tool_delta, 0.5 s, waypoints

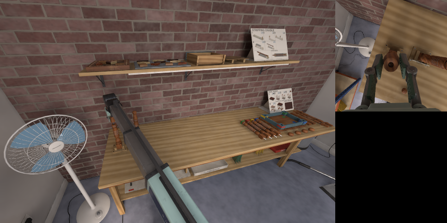R -430 545 816, -27 90 35, 80 0 60, 33. Base. Camera 872, 0 51 86, 100 0 0

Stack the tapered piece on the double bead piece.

R488500525500500500520 B500500500
